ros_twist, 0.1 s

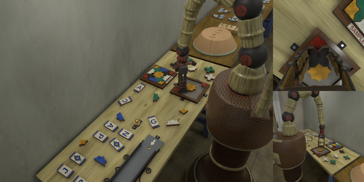R 380 -218 903, -1 0 -100, 42 -91 -1, 58. Base. Camera 252 1015 1963, 26 -70 -67, -96 -28 -8

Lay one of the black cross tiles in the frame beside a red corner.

twist: {linear: {x: -0.002, y: 0.002, z: -0.017}, angular: {x: 0.00, y: 0.00, z: 0.00}}
gripper: {position: 0.052}
cmd_vel: {linear: {x: 0.000, y: 0.000}, angular: {z: 0.00}}
